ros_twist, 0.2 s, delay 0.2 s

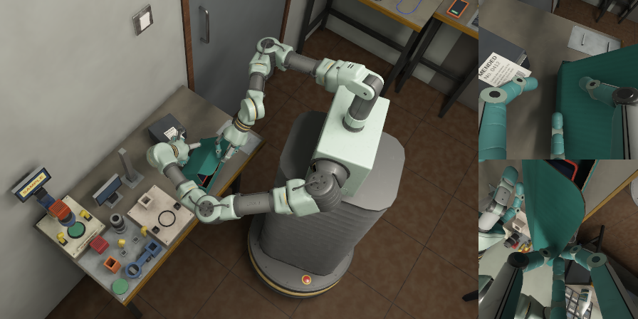R 421 88 183, 28 51 -82, -95 26 -16, 7, tips 0 -11 147, 10 7 147, -10 6 147. L 573 57 105, -13 -66 -74, -80 -37 47, 68, tips 0 42 147, 36 -21 147, -35 -22 147. Base. Camera 134 849 1647, 13 -46 -88, -93 -36 5

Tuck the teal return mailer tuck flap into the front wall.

right_twist: {linear: {x: 0.000, y: 0.000, z: 0.000}, angular: {x: 0.00, y: 0.00, z: 0.00}}
right_gripper: {position: 0.006}
right_thumb: {thumb_x: 0.000, thumb_y: 0.000, thumb_z: 0.000}
right_index: {index_x: -0.001, index_y: -0.003, index_z: -0.005}
right_middle: {middle_x: -0.001, middle_y: -0.008, middle_z: 0.004}
left_twist: {linear: {x: 0.000, y: 0.000, z: 0.000}, angular: {x: 0.00, y: 0.00, z: 0.00}}
left_gripper: {position: 0.068}
left_thumb: {thumb_x: 0.000, thumb_y: 0.000, thumb_z: 0.000}
left_index: {index_x: 0.000, index_y: 0.000, index_z: 0.000}
left_middle: {middle_x: 0.000, middle_y: 0.000, middle_z: 0.000}
cmd_vel: {linear: {x: 0.000, y: 0.000}, angular: {z: 0.00}}
